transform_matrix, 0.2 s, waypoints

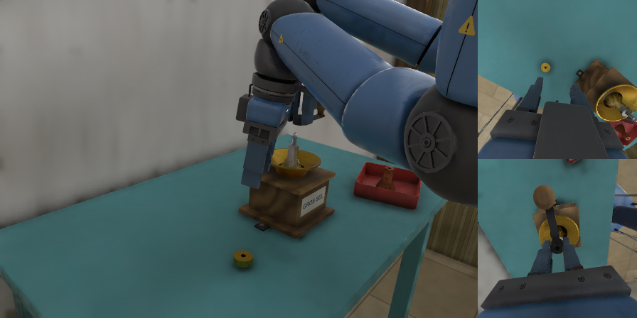R 515 -17 207, 0 0 -100, -97 -24 0, 24. L 432 146 155, 11 7 -99, 63 -78 1, 56. Base. Camera -11 501 391, 76 -54 -36, -57 -82 5
right matrix: 0.244 -0.970 0.001 0.515 -0.970 -0.244 -0.004 -0.017 0.005 0.000 -1.000 0.207; gripper: 0.024
left matrix: 0.772 0.625 0.113 0.432 0.621 -0.780 0.072 0.146 0.133 0.015 -0.991 0.155; gripper: 0.056
base: 0.000 0.000 0.000

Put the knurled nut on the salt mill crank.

right matrix: 0.243 -0.970 0.001 0.511 -0.970 -0.243 -0.001 -0.005 0.001 -0.001 -1.000 0.201; gripper: 0.000
left matrix: 0.669 0.740 0.068 0.423 0.738 -0.672 0.054 0.160 0.086 0.014 -0.996 0.123
